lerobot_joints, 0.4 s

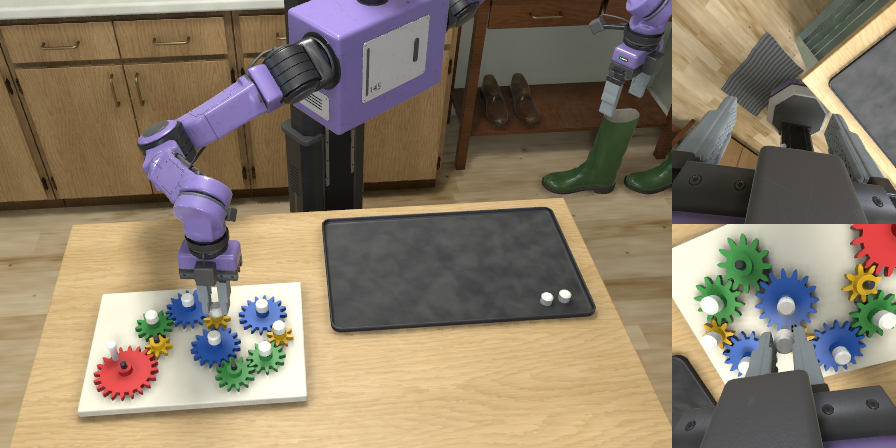R joints 141 111 61 96 -61 -131 78, 354 -642 980, 10 -9 -99, -70 -71 -1, 21. L joints 147 20 30 78 -2 -97 53, 556 211 1125, 0 0 -100, 0 -100 0, 94. Torso joints 729. Base. Camera 1094 -1007 1912, -55 48 -68, 66 75 -1
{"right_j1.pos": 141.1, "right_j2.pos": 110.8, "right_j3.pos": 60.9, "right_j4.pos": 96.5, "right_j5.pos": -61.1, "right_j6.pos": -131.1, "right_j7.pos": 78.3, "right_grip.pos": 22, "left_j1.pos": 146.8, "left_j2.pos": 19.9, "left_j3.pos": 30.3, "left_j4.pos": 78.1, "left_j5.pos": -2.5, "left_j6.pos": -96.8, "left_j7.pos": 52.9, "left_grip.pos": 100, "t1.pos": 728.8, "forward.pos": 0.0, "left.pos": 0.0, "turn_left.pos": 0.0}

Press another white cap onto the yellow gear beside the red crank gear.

{"right_j1.pos": 147.9, "right_j2.pos": 113.5, "right_j3.pos": 61.7, "right_j4.pos": 80.4, "right_j5.pos": -70.2, "right_j6.pos": -130.8, "right_j7.pos": 58.9, "right_grip.pos": 0, "left_j1.pos": 146.7, "left_j2.pos": 19.8, "left_j3.pos": 30.3, "left_j4.pos": 78.1, "left_j5.pos": -2.5, "left_j6.pos": -96.7, "left_j7.pos": 52.9, "left_grip.pos": 100, "t1.pos": 729.1, "forward.pos": 0.0, "left.pos": 0.0, "turn_left.pos": 0.0}
